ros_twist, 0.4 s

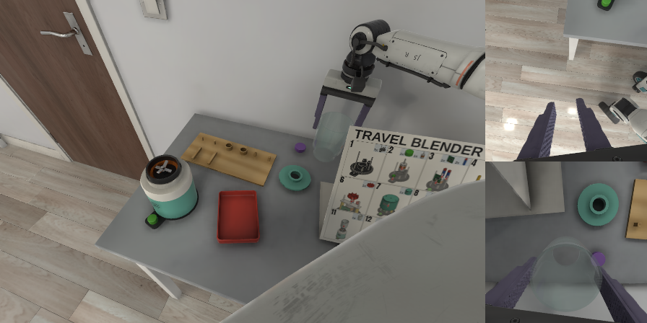R 461 -540 895, 0 0 -100, 83 55 0, 96. L 385 290 957, 12 -7 -99, -54 -84 0, 34. Base. Head -30 49. Camera 137 -39 1358, 57 -33 -75, -50 -87 0

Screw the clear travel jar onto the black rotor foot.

right_twist: {linear: {x: 0.041, y: 0.234, z: 0.095}, angular: {x: 0.00, y: 0.01, z: 0.49}}
right_gripper: {position: 0.086}
left_twist: {linear: {x: 0.073, y: -0.155, z: -0.026}, angular: {x: -0.45, y: -0.64, z: -0.22}}
left_gripper: {position: 0.057}
cmd_vel: {linear: {x: 0.000, y: 0.000}, angular: {z: 0.000}}
head: {pan: 0.00, tilt: 0.00}
